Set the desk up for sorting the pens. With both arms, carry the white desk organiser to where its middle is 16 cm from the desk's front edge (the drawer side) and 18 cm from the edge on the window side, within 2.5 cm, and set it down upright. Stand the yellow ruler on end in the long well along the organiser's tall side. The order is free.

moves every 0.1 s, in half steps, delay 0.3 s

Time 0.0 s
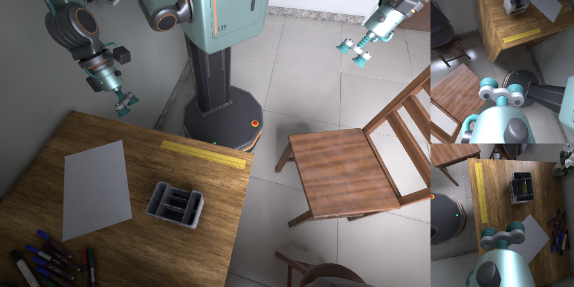C561 R444601333526591467484471406040e474506388 L578586355456588481441487580040e610520443

hold
R500502500
R503508501503496501500
R505518502505492502500e491500495
R510530502507488505500e484498495
R514542506510482506500e479500490
R520552508512474507500e474502484
R526558512515468508500e469504482
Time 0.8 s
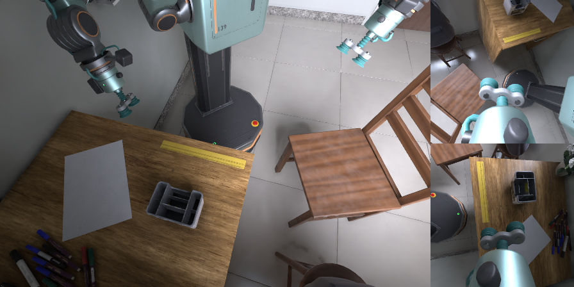C561 R444603334526592471488473404040e472506387 L578586355456588481441487580040e610520443

R532560515515462508500e465504479
R540560518515458508500e463504478
R546558522513452509500e458506478
R552554524513446509500e455508477
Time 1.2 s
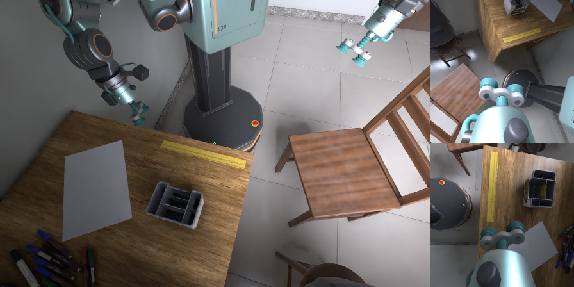C561 R449615336526596486510483402040e465507383 L578586355456588481441487580040e610520443

R557546525511440508500e454510478
R561534524507438505500e452512479
R563522525504436503500e448512481
R564510522499436503500e448514481
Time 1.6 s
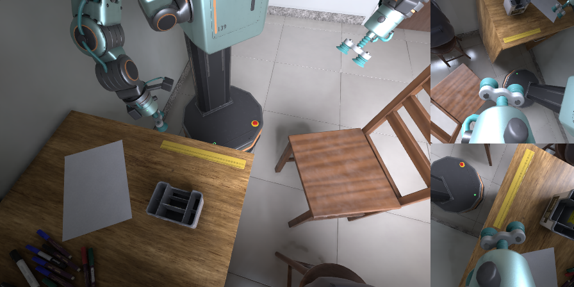C561 R460628341521598505547494412040e456509378 L578586355456588481441487580040e610520443

R560502517495440503500e446518480
R553498512490452503500e438526475
R542498504486466503500e431534469
R530496497481478503500e430542466
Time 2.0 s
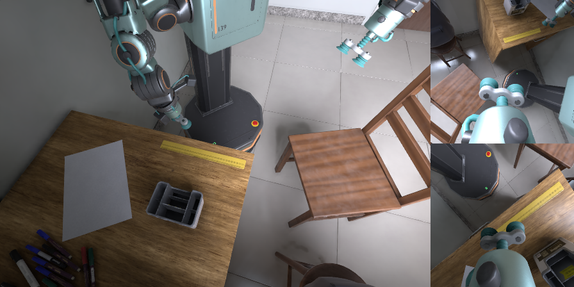C561 R473632345514598515582497443040e445512374 L578586355456588481441487580040e610520443

R521488488477486503500e429546468
R513480480472490502500e433548473
R506474475471492501500e438548477
R498470474473496500500e445544483
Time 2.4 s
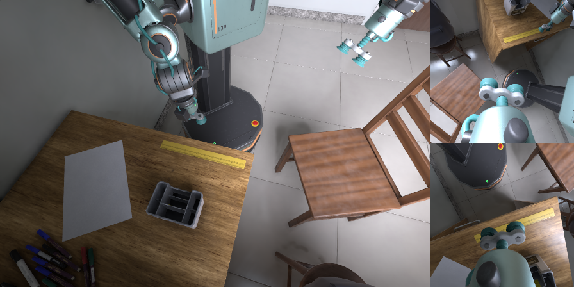C561 R481631346509599506593493465040e430521367 L578586355456588481441487580040e610520443

R494468474475498499500e454540487
R493470477478500500500e462534492
R492474479482500500500e472528494
R492478484487500500500e480520496
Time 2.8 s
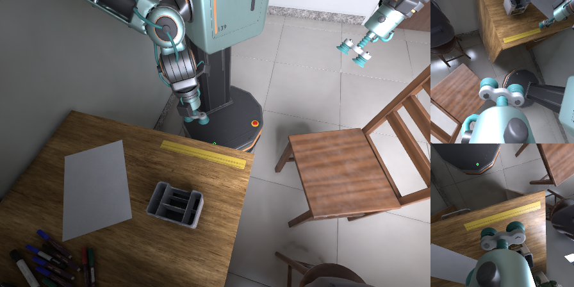C561 R482625340510599486595487472040e417531363 L578586355456588481441487580040e610520443

R493486490489500501500e487512497
R496494497e497506499
R500498500
hold
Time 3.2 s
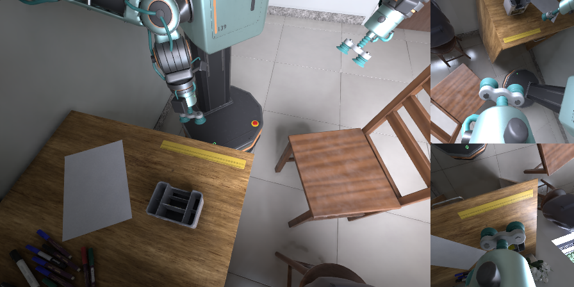C561 R480620336510596474595483474040e412535362 L578586355456588481441487580040e610520443

hold
R500500500
R500504500 L500504500
R500516500e502514499 L500516500e500516500
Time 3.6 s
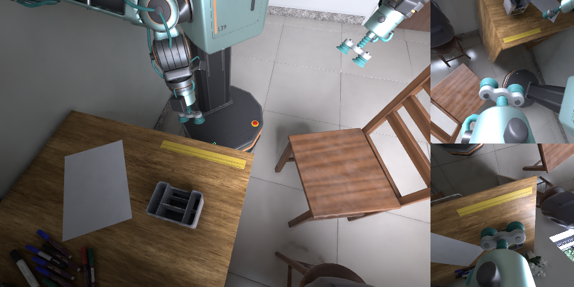C561 R480619336510596472595483474040e412535362 L578586355456588481441487580040e610520443

R500530500e500532500 L500530500e500532500
R500544500e502542499 L500542500e500542500
R500552500e504544494 L500552500e502544499
R500548500e503544496 L500548500e502542499
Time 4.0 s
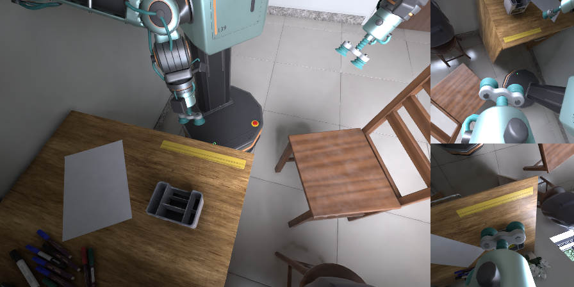C561 R480623336510596472595483474040e412539362 L578590355456588482441487580040e610524443

R500540500e500542500 L500540500e500540500
R500536500e501540502 L500538500e500540500
R500538500e501540502 L501538502e500540500
R500540500e500540500 L500540500e500540500
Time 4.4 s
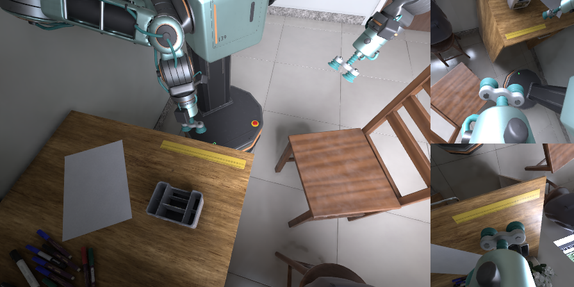C561 R480633336510596472595483474040e412548361 L578600355456588481441487580040e610533443

R500538500e500540500 L500538500e500540500
R501540502e500540500 L500540500e500540500
R501538502e501540502 L500536500e498540501
R500528500e498538505 L500528500e497538504
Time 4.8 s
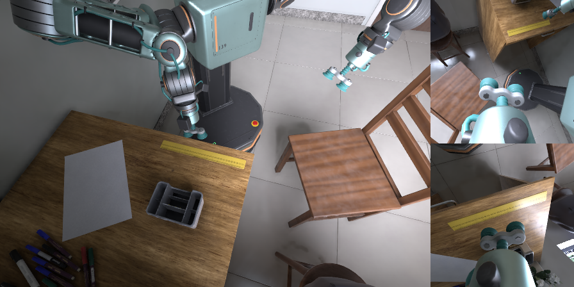C561 R480642336510596472595483474040e412557361 L578609355456588482441487580040e610541443

R500512500e496522506 L500514500e497522504
hold
hold
hold
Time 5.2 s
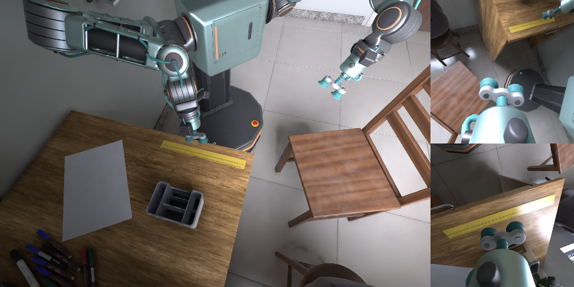C561 R480648336510596472595483474040e412564362 L578615355456588481441487580040e610549443

hold
hold
hold
hold
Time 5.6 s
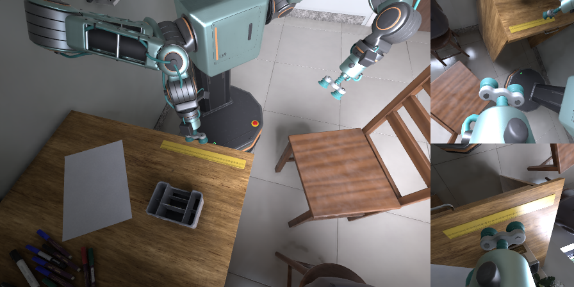C561 R480648336510596472595483474040e412564362 L578615355456588481441487580040e610549443

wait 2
R505510496505500502500
R511520490513500505500
R515530486521500507500
R520536481527500509500
R521540479527500509500
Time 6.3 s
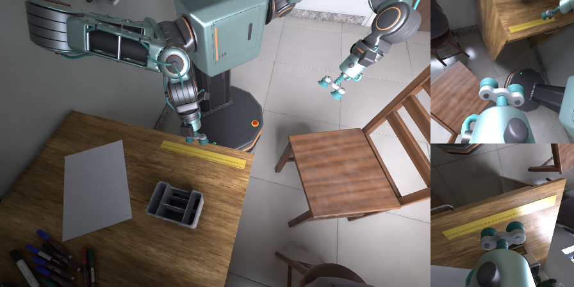C561 R481650335508597477595485473040e415564360 L578614355456588481441487580040e610549443

R522540480527500509500
R514542487519500506500
R506542495
R502534499
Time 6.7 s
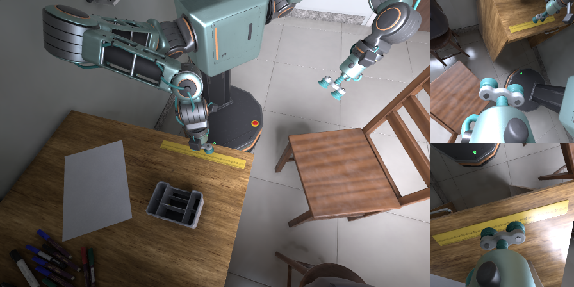C561 R486658331501600497596498472040e426566352 L578615355456588481441487580040e610549443

R500524500500500500500
hold
R500504500
R500502500500500500460
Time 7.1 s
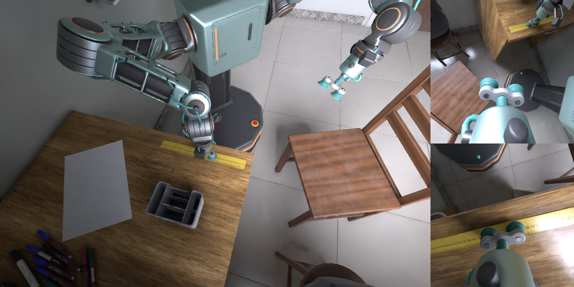C561 R487665330500600500596500472040e430569349 L578615355456588481441487580040e610549443

hold
hold
hold
hold
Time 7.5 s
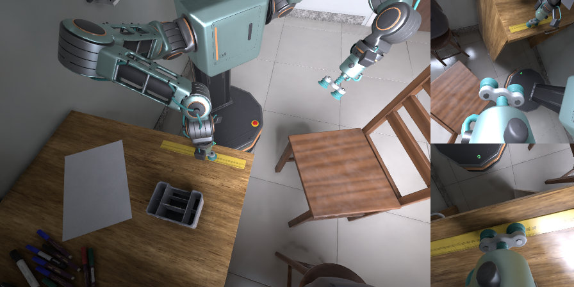C561 R487666330500600500596501472000e431569348 L578615355456588481441487580040e610549443

hold
hold
hold
R500478500
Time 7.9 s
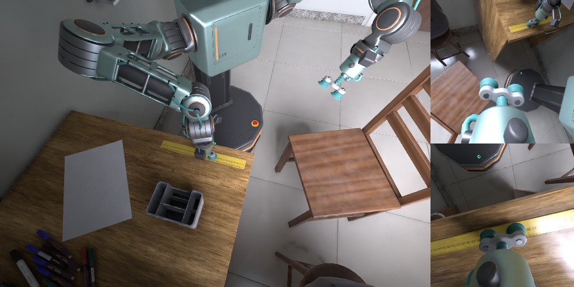C561 R487666330500600500596501472000e431569348 L578615355456588481441487580040e610549443

R499452498499502498500
R496426491490508494500
R490412480482516486500e446478540
R486414471475526481500e432490542
